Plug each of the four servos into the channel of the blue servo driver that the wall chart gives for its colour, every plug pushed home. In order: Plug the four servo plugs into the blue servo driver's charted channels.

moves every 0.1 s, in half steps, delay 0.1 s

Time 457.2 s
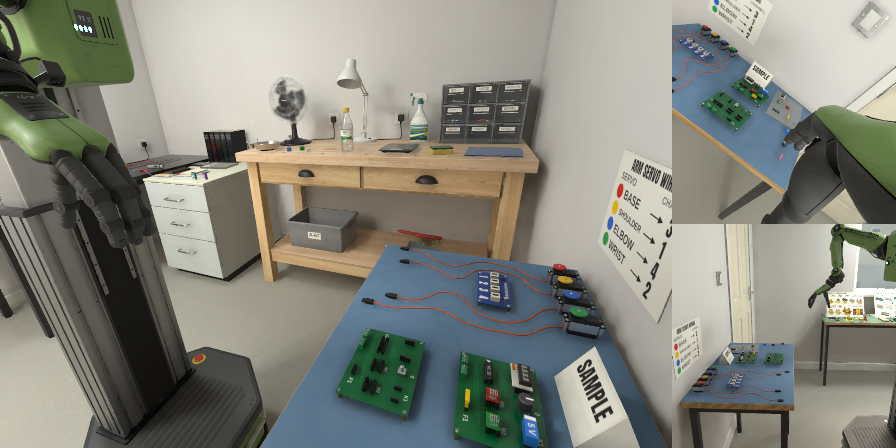C522 R435529328500600500595500468097t515488623i521606624m504606625r487607622e391419303

hold
Rm500498500
Ri498500500m500481499r500489501
Ri496500500m500456485r500458494
Ri495500500m502445462r502437467
Rm502459456r503450448
Ri498500500m502483469r502478458
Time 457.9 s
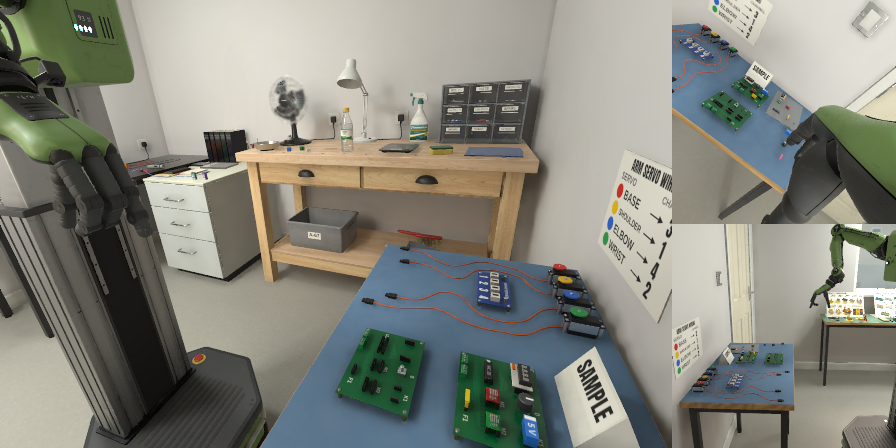C522 R435529328500600500595500468074t515488623i516605624m505547591r489543590e391419303

Rr501496480
Rm500499494r500499493
Rt500501500i500499500m500500496r500500494
R502502504504496502500t500509501i500491501r500501496
R504502508508492504500t500513501i500489501
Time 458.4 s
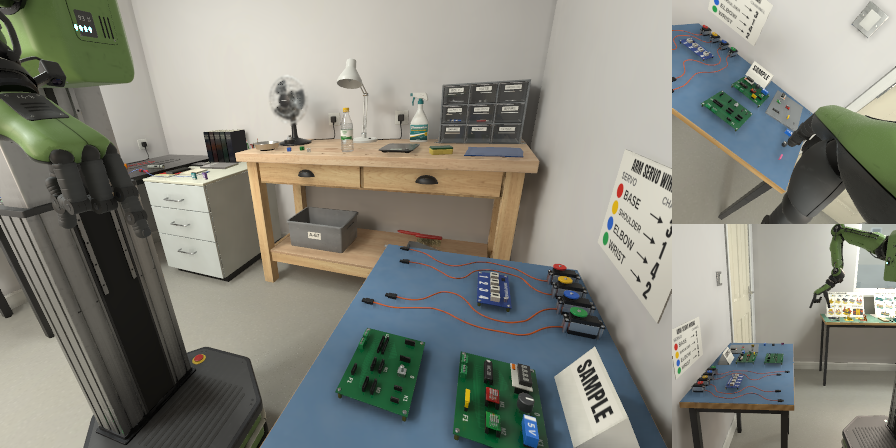C522 R435529328499600501595501469068t515491624i516602625m506544575r490540566e391419303

R505502510512488505500t500514499i500485495
R505502512514486505500t500512493i500486489
R505500514516482507500t500513486i500486483
R505496516518480507500t501511485i501489488
R503492518520478505500t501512489i501490494
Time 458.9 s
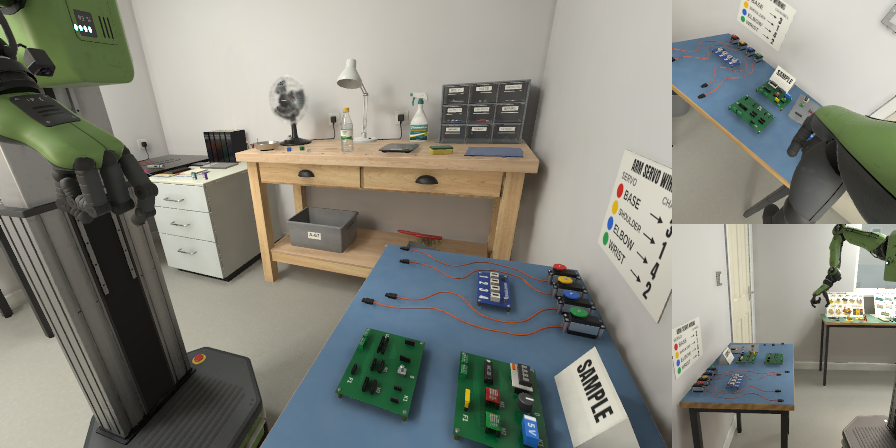C522 R436529332493599514598509483033t516513612i516577609m506544575r490540566e387418302

R501488518522476505500t501512495i501490499
R499484516522476505500i501495500
R499478514522474503500t501508499i501495500
R497474514524474503500t500499499i501497499
R493470514524472501500t500503498i501490496m500500497r500500498
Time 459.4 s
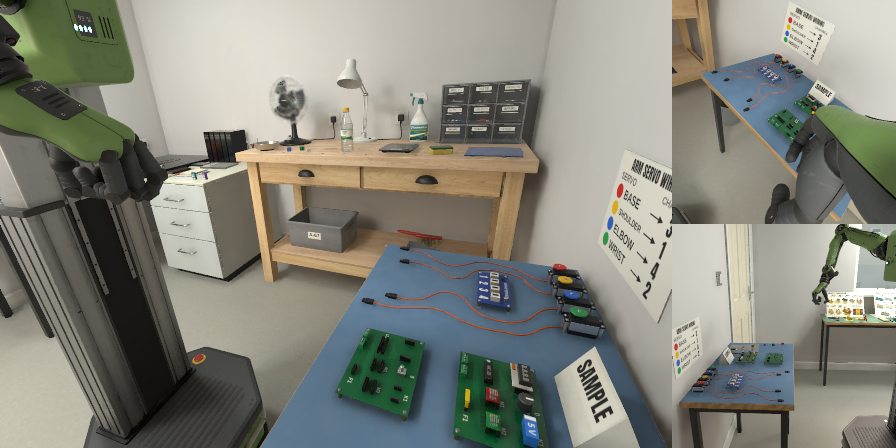C522 R436524337484594532599514509015t517526606i518567608m506544575r490540566e381417301

R489466513524472501500t500500501i500498500m500500499r500501500
R488464509524472499500t501502500m500500501r500500501
R486462507522474499500t500501500i500499501m500500502r500500501
R484460505522476499500t501509496i502491496m500500498r500500498
R482462503520476497500t500501500i499500500m501500500r500500499
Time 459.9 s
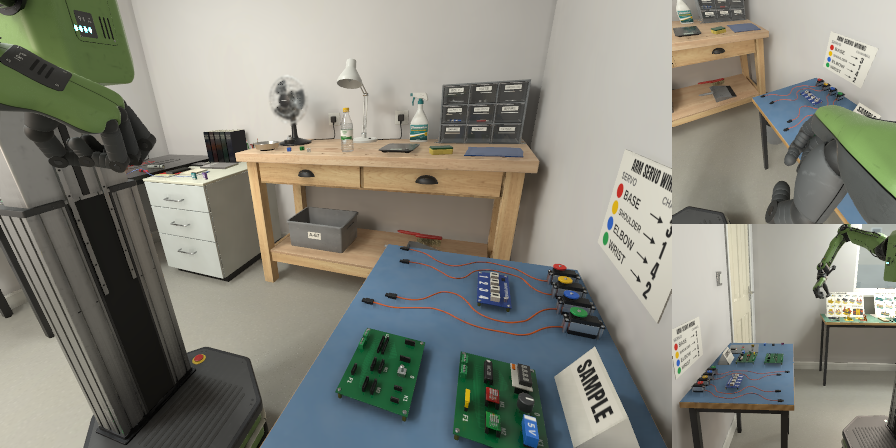C522 R432514340475586545593508536008t517529605i518561606m506543574r490540566e376417299

R482464501518478497500i499504501m500500501r500500501
R484466501516480497500r500500501
R484470499514484497500
R490478499510488497500
hold
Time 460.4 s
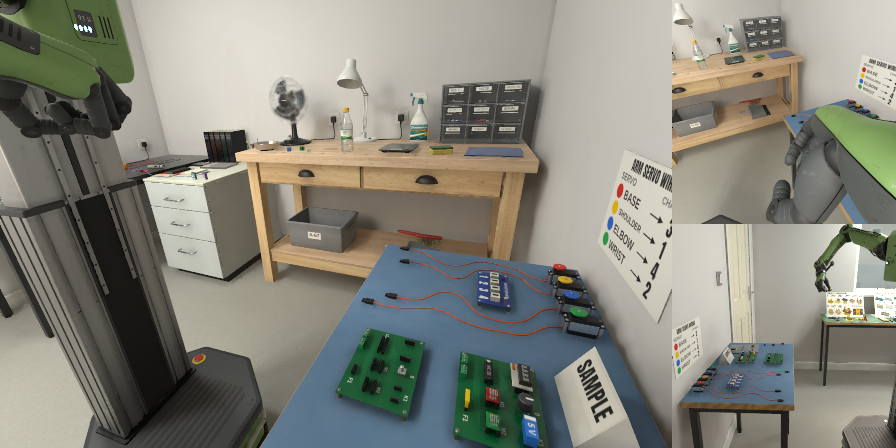C522 R428506340470580552586499551011t517529606i518565607m506543574r490541566e372418299

R498498500
hold
hold
B502500503
B508500511
B516500522
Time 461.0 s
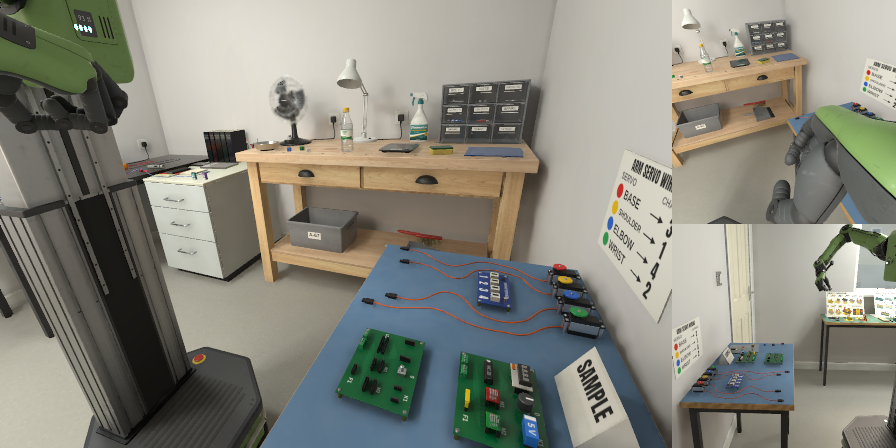C522 R428506340470580552585499552011t518529606i518565607m506543574r490541566e375418299

B525501534
B533501544
B540502553
R504500502 B545502561
B550503568
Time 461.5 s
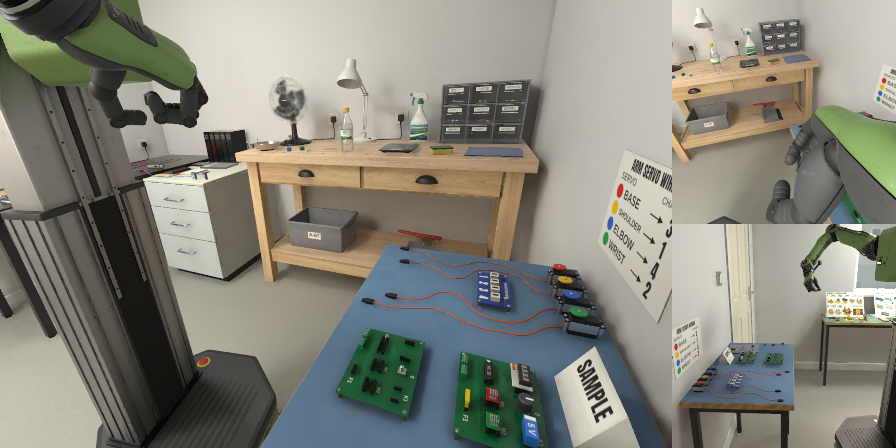C522 R456506347462580547576499565011t518529606i518565607m506543574r490541566e414418298

B555504573
B558504577
B560504578
B560504579
R497498503 B559505580
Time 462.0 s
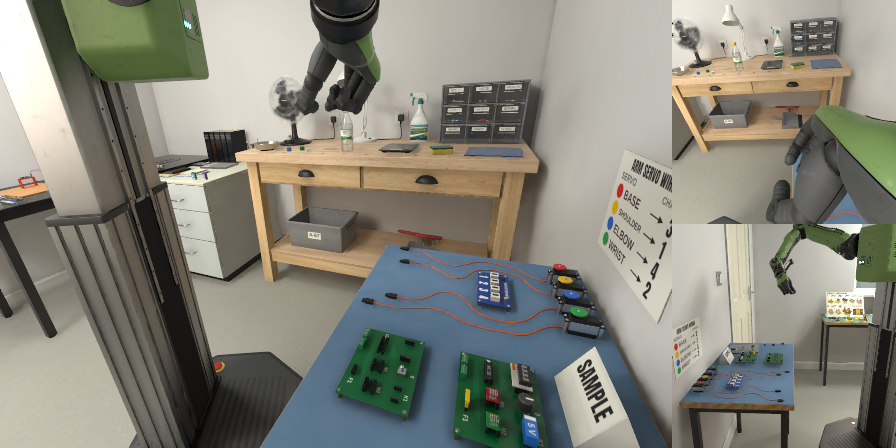C522 R504506371450580534556499583011t518529606i518565607m506543574r490541566e478418313

B557504577
B555504571
B551504566
B546503561
B540502551
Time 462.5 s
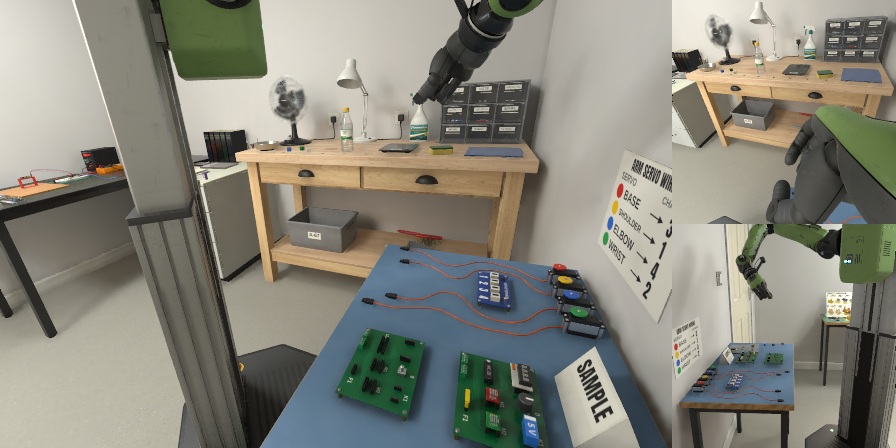C522 R542506407443580519530499595011t518529606i518565607m506543574r490541566e531418342

B532502542
B525502533
B517501522
B509501510
hold
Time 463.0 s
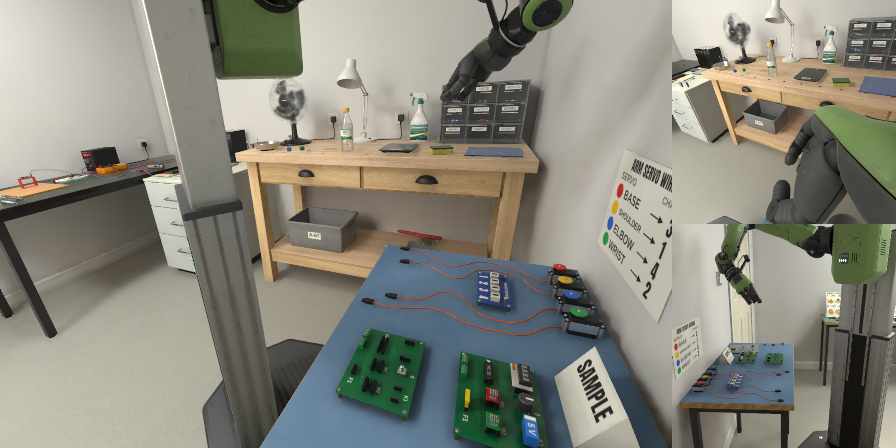C522 R556506427441580512518499598011t518529606i518565607m506543574r490541566e551418358

R496498496
hold
hold
hold
hold
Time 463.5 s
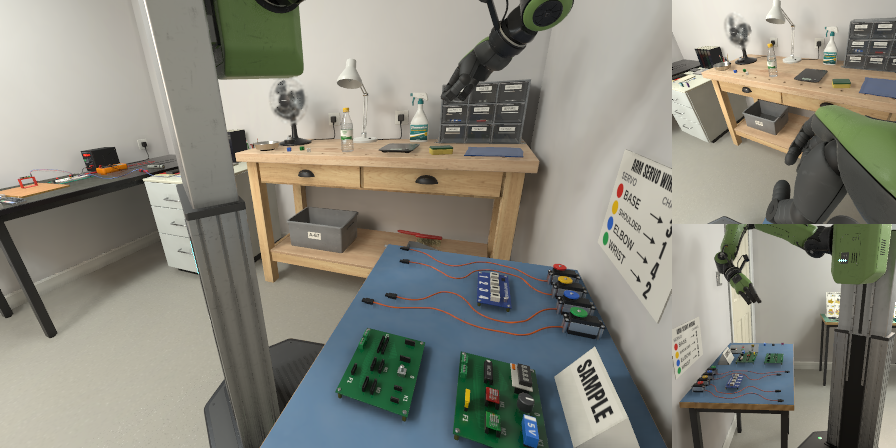C522 R556506427441580512518499598011t518529606i518565607m506543574r490541566e551418358

hold
B500500500
E490504
E465512
E431524
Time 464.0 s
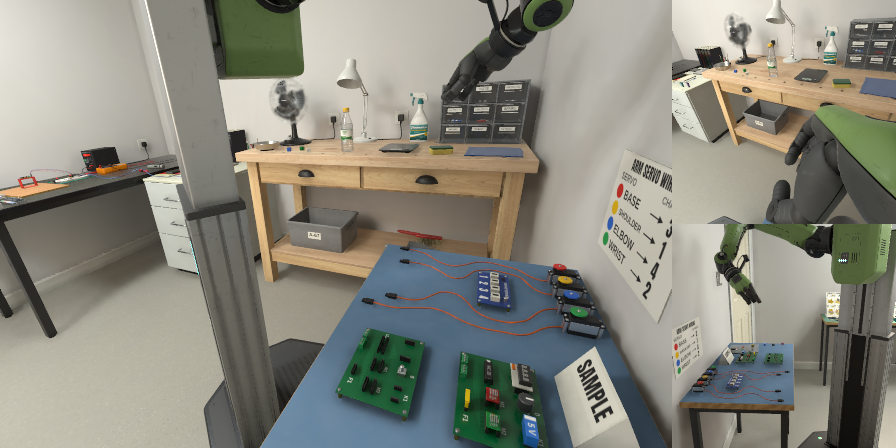C522 R556506427441580512518499598011t518529606i518565607m506543574r490541566e551418358

E401535
E383542
E384541
E404534
E438522
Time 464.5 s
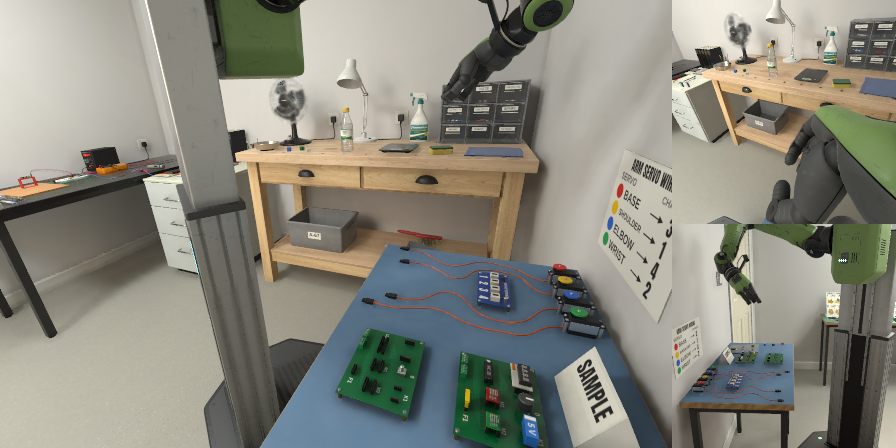C522 R556506427441580512518499598011t518529606i518565607m506543574r490541566e551418358

hold
hold
hold
hold
hold
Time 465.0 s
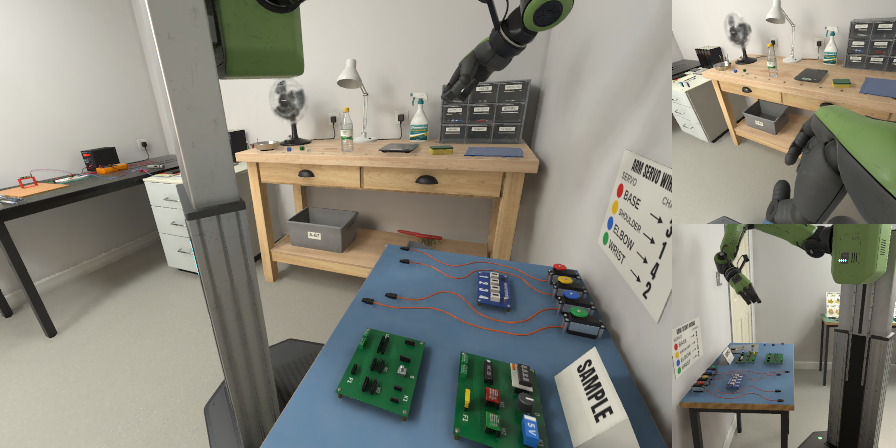C522 R556506427441580512518499598011t518529606i518565607m506543574r490541566e551418358

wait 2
R500504500
R500510500e500510500
R500518500e500520500
R500526502e500528500
R500534502e500534500
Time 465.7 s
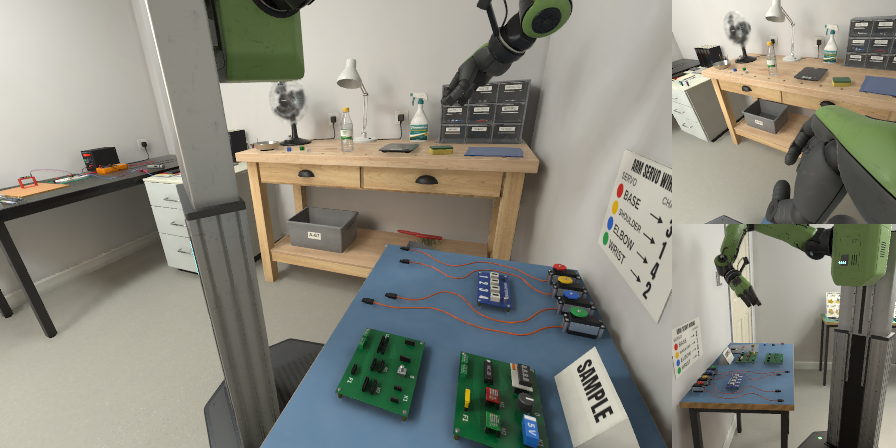C522 R556510427441580512518499598011t518529606i518565607m506543574r490541566e551422358

R500540502e500540500
R500546500e500546500
R500554500e502548500
R500554500e502548500
R500550502e500546500
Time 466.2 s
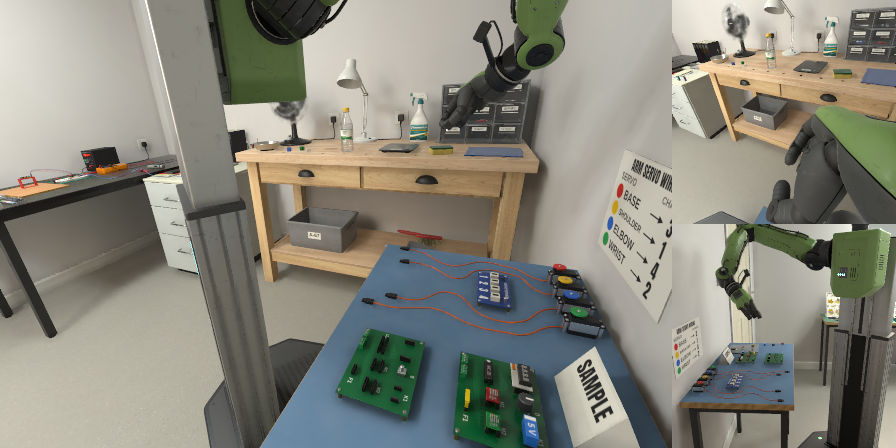C522 R556523427441580512518499598011t518529606i518565607m506543574r490541566e551434358

R500548502e500546500
R500546502e500544500
R502544502e500544500
R502546502e500546500
R502548502e500546500
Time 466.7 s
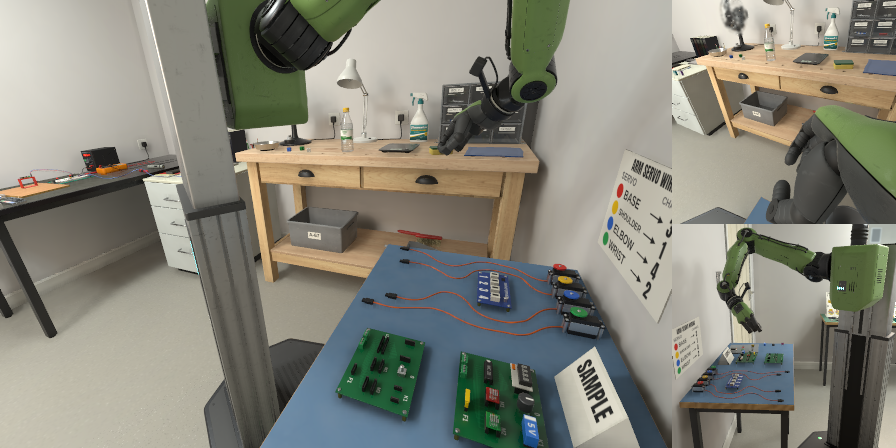C522 R556535427441580512518499598011t518529606i518565607m506543574r490541566e551446358

R500548502e500546500
R500548502e500546500
R500544502e500544500
R502544502e500544500
R502546502e500544500
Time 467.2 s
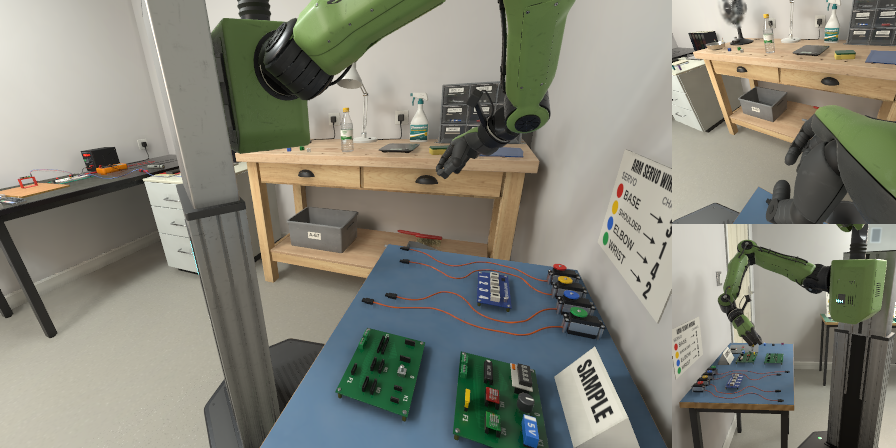C522 R556547427441580512518499598011t518529606i518565607m506543574r490541566e551459358

R502546502e500546500
R500546502e500546500
R500548502e500546500
R500548502e500546500
R502548502e500546500
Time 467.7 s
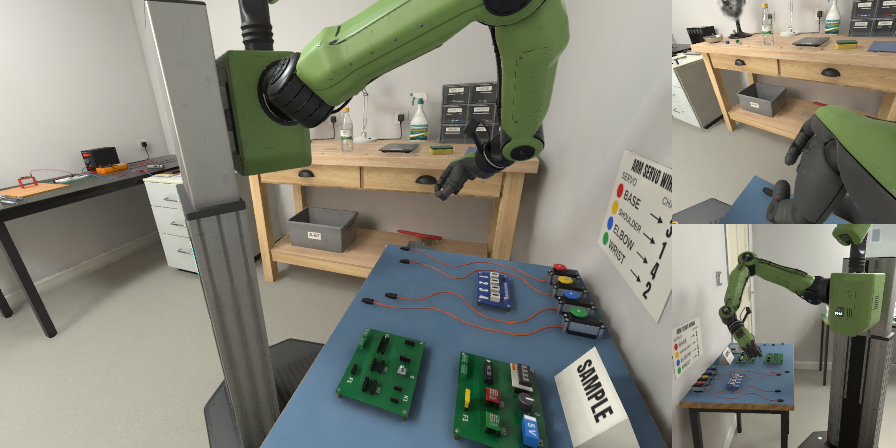C522 R556560427441580512518499598011t518529606i518565607m506543574r490541566e551472358

R502544502e500544500
R502544502e500544500
R500546502e500546500
R500548502e500546500
R500548502e500546500
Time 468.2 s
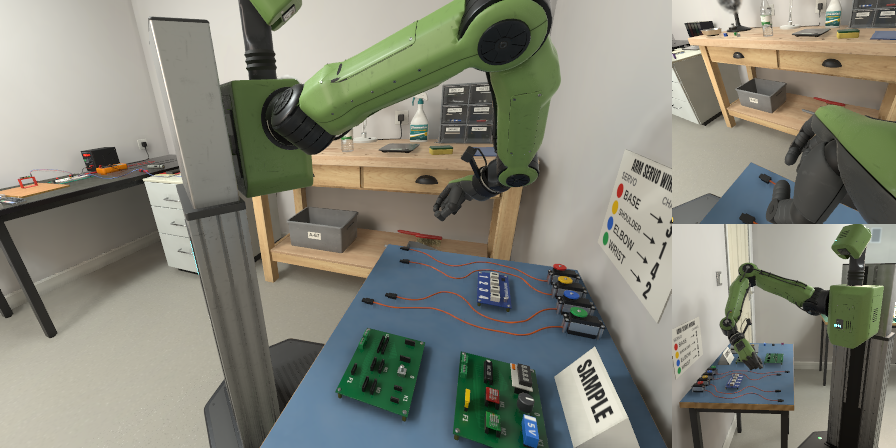C522 R556572427441580512518499598011t518529606i518565607m506543574r490541566e551484358

R502546502e500546500
R502542502e500544500
R502536502e498542500
R500530502e498534500
R500522500e500524500
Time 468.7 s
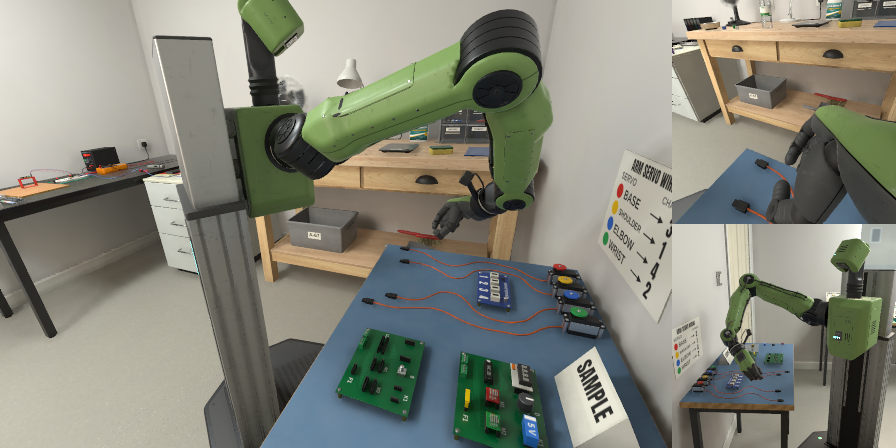C522 R556583427441580512518499598011t518529606i518565607m506543574r490541566e551495358

R498512500e500512500
hold
R500502500
hold
hold
R490512495502498504500
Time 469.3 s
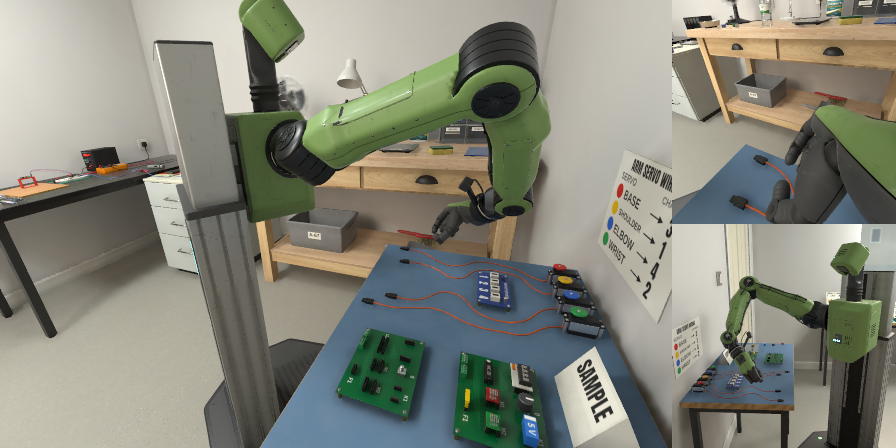C522 R556584427441580512518499598011t518529606i518565607m506543574r490541566e551497358

R481524488503498506500
R471536481505500510500
R464540477505500512500
R467536481503500508500
R477524486504500504500
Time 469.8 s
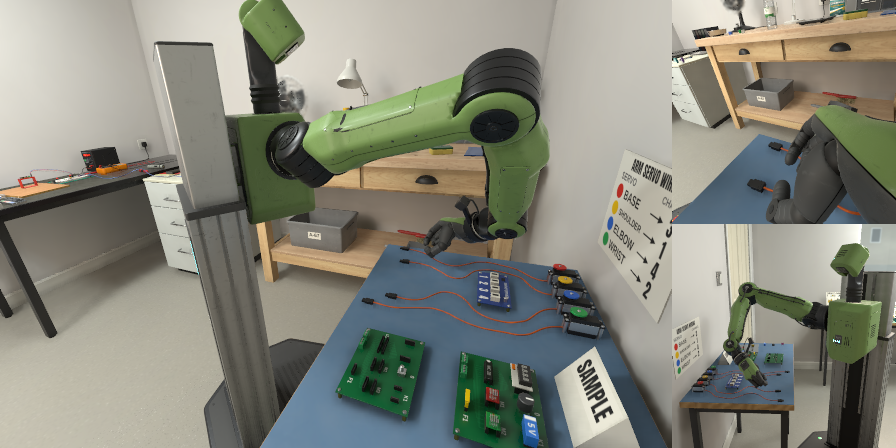C522 R549593423434574514518496598011t518529606i518565607m506543574r490541566e551505354

R487512493502500502500
hold
hold
hold
R489512511495494490500
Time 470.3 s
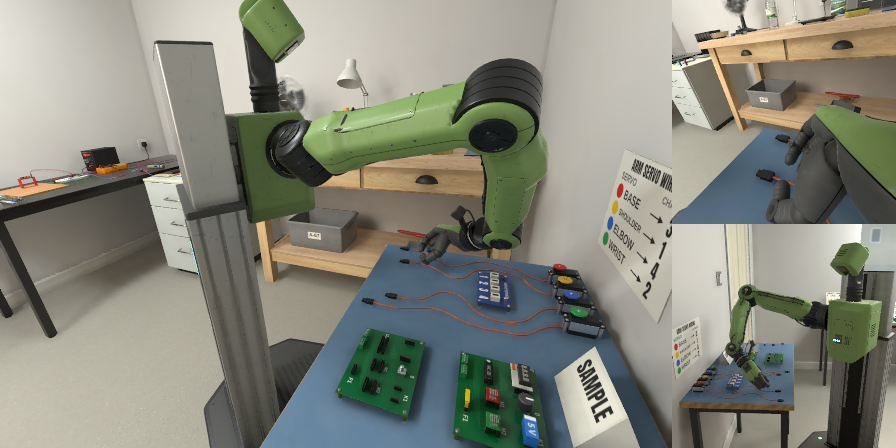C522 R547594422433573515518496598011t518529606i518565607m506543574r490541566e551507354

R476524520492492481500
R470530525491500483500
R472528522495512488500
R479524514497514490500
R487518509499512492500
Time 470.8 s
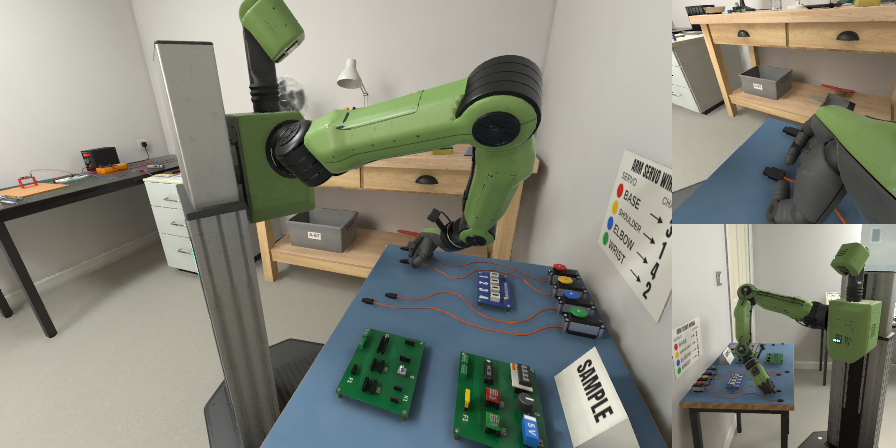C522 R541602427444582512520500598011t518529606i518565607m506543574r490541566e552506356

R494512505498508496500
R496508504498506498500
Rt500504500i500496500
hold
Ri500496501
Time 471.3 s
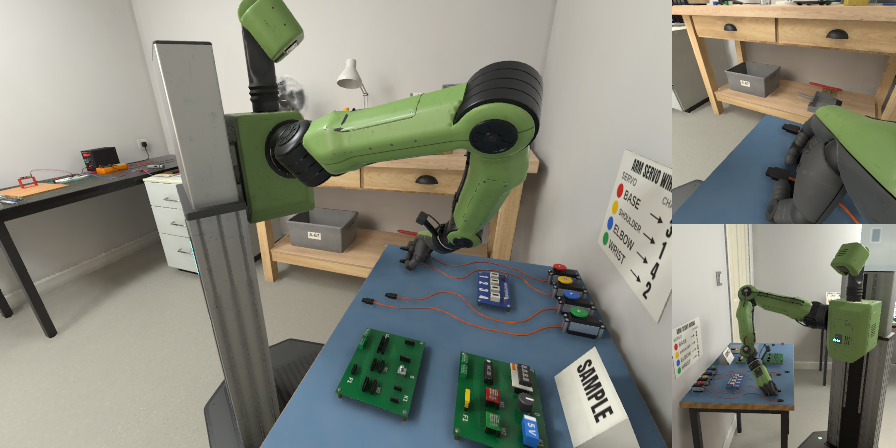C522 R541603428447584514525500597009t518530606i518563607m506543574r490540565e551507354

Rt499504501i500496501
Ri500496501
Rt499503500i500495500
Rt499498500
Rt499498500i500495500
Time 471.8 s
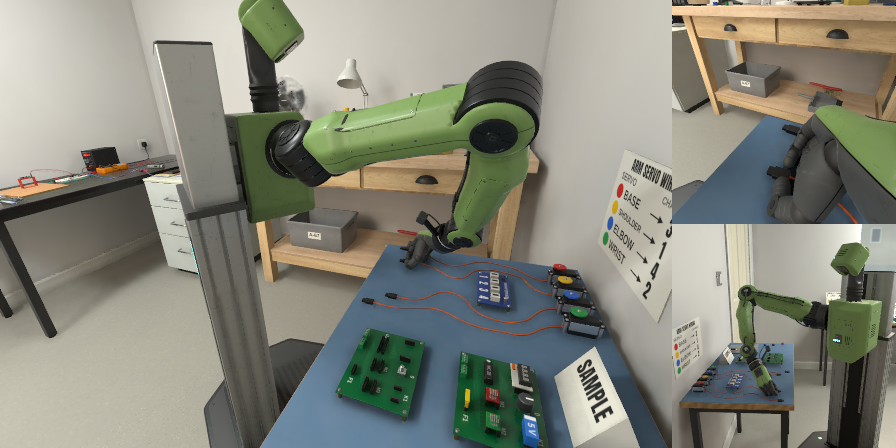C522 R541603428447584514525500597005t518532606i518560608m506543574r490540565e552507354

Ri500495500
hold
Ri500495500
hold
Ri500498500
Rt500503499i501497498m500500499
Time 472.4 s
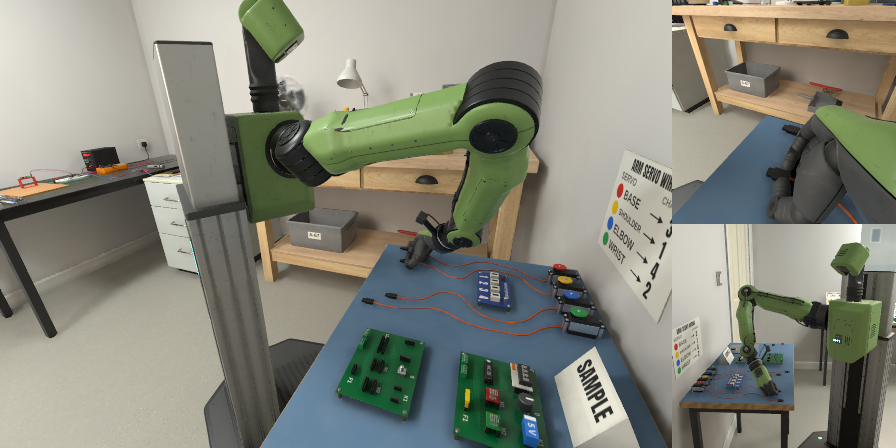C522 R541603428447584514525500597004t518531606i519556608m506543574r490540565e551507354

Rt500508497i501493496m500500497r500500497
Rt501511496i502491495
Rt500509496i502491495m500500497r500500497
R498500496500496504500m500500497r500500497
R498492496501494506500m500500497
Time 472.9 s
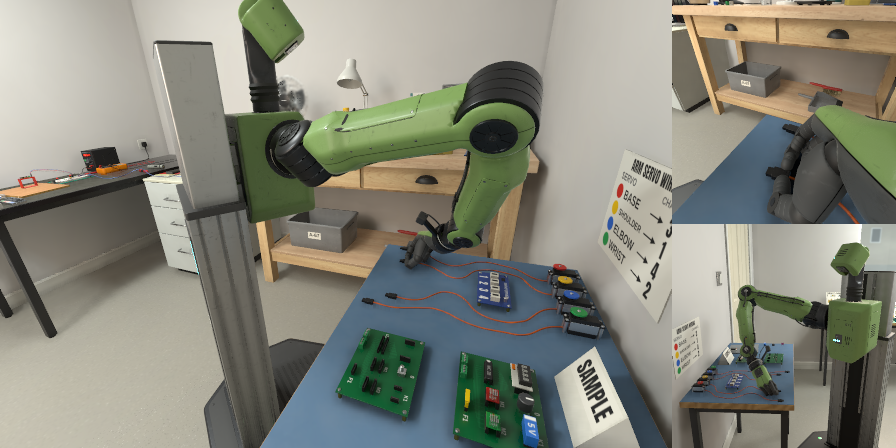C522 R540603428447584513524500597002t519534606i520556608m506543570r490541562e552507355

R502480498503494512500i501490494m500500497r500500497
R508468497505496516500t500504497i500493496m500500497r500501497
R518458496505496516500t500501498i499495497m500500497
R527454492505494514500m500500497r500501497
R531458491505494510500m500500497
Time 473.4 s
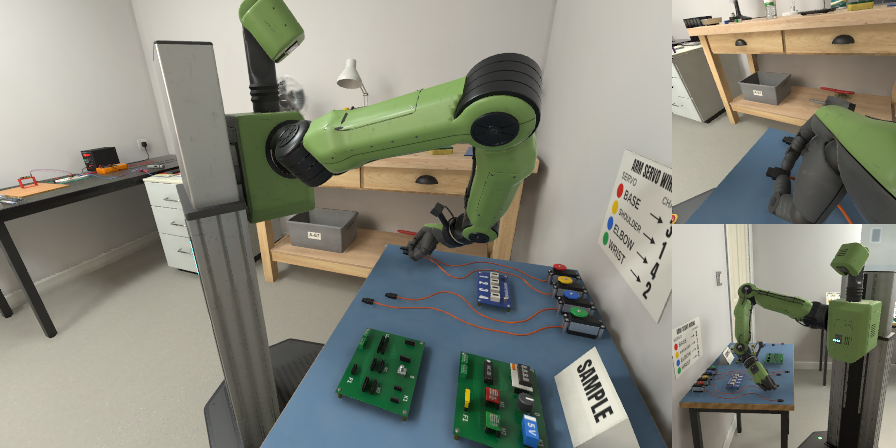C522 R544594427436576513519498598002t518533606i518556608m506544565r490542558e551504355

R531468489t500503498m500501498r500501498
R521482492502498502500t500502499m500501498r500501499
Rm500501499r500501499
hold
hold
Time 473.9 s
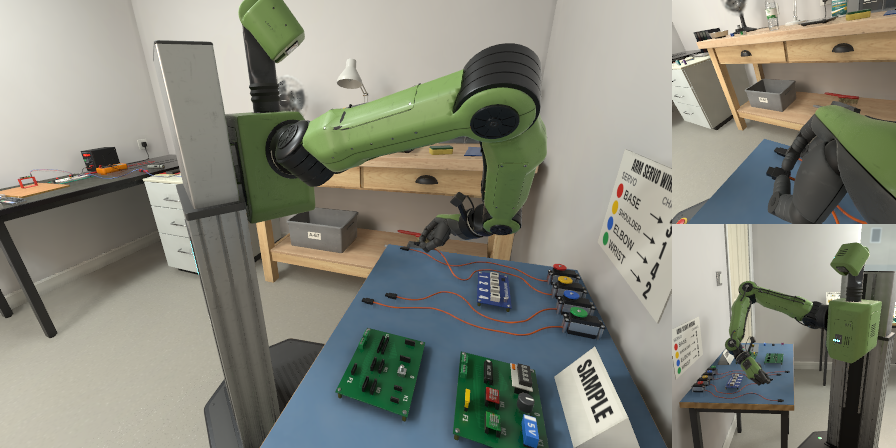C522 R548589425434574514517497598003t519533606i519556608m506545563r490543556e551502355

hold
R502492498509492493500
R506486495517482485500
R513482487526474476500
R522482480533470471500
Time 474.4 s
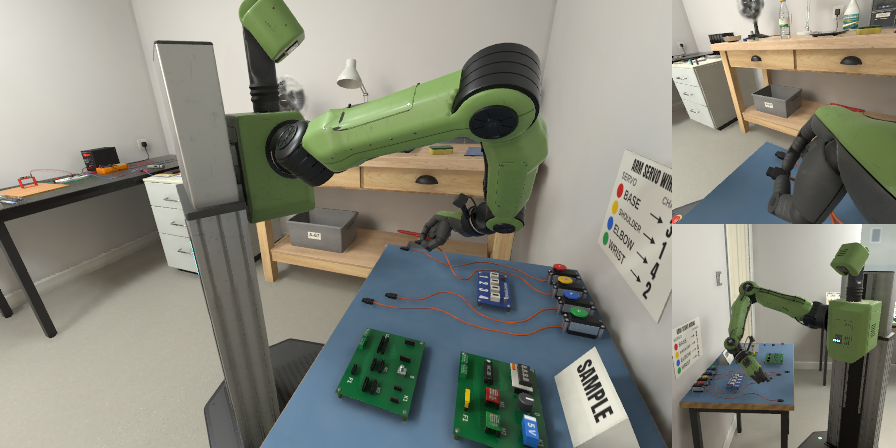C522 R550587424441579515505485599003t519533606i519556608m506545563r490543555e550503354

R528484474537468467500
R531486471537468465500
R533490471537472465500t499502498
R533492469537474463500t499504497i501494496
R535494469535476463500t499502498i501495497
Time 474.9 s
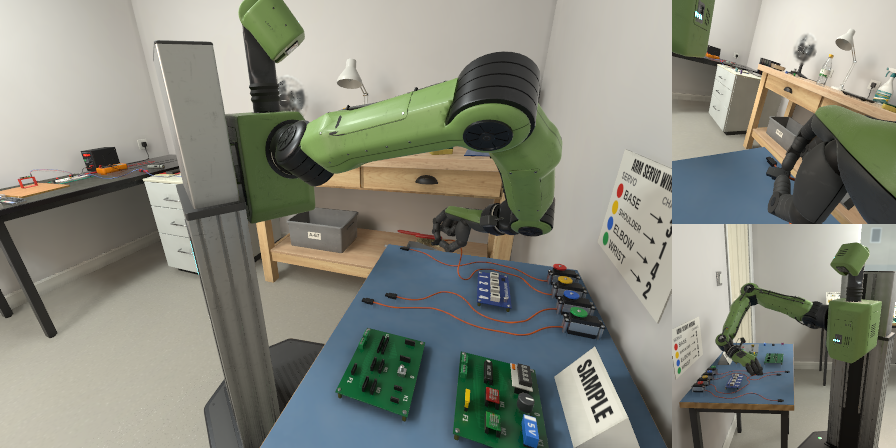C522 R559584417462587531469457585003t518534606i518556608m506545563r490543555e547506349

R537496467535478461500
R537500467536480459500
R537502467534480457500
R539504469532482455500
R539504469532484453500
